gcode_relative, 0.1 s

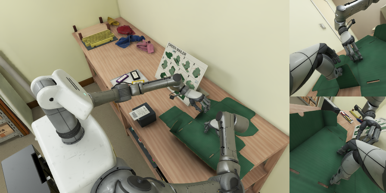R 681 -61 17, 2 1 -100, 4 100 1, 92, tips 10 -5 134, 24 103 137, 7 104 134, -11 108 131. L 744 77 76, 14 -48 -87, -23 84 -50, 22, tips 16 -35 131, 24 -71 134, 6 -75 134, -11 -76 131. Base. Camera 47 -455 1016, 37 64 -68, 79 -60 -13

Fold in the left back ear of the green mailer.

T1 G91 G1 X0.0 Y0.0 Z0.0 A0.0 B0.0 C0.0 S76.7
T1 M100 (thumb) 0.0 -1.0 0.0
T1 M100 (index) 0.9 1.0 0.0
T2 G91 G1 X0.4 Y-13.0 Z-9.4 A0.0 B0.0 C0.0 S13.2
T2 M100 (thumb) -0.6 7.1 2.4
T2 M100 (index) 0.2 -3.1 1.3
T2 M100 (middle) 0.0 -1.1 0.5
